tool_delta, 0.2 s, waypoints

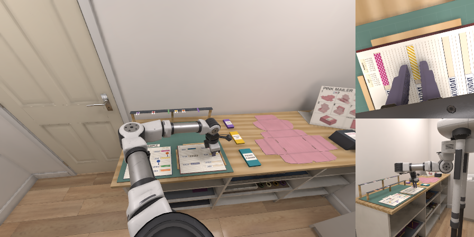R 213 610 429, 21 98 1, 8 -1 -100, 17. Base. Camera 1479, 0 63 78, 100 0 0

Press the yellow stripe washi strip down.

R502500492 B500500500
